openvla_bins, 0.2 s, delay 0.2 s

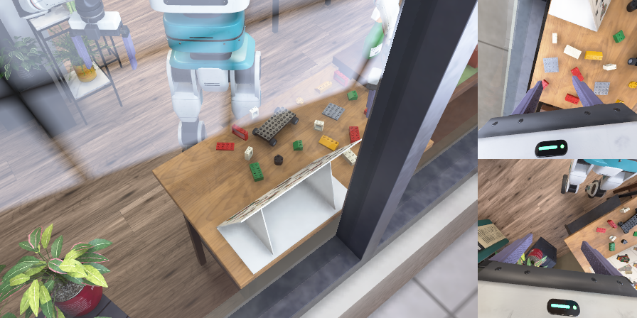R -379 -283 1277, 5 59 80, 100 4 -9, 128. L 458 -135 1366, 9 63 77, -89 -30 35, 78. Base. Camera 1215, -5 -59 -81

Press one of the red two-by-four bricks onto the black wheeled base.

128 128 128 128 128 128 255 160 142 153 129 97 92 155 128 128 128
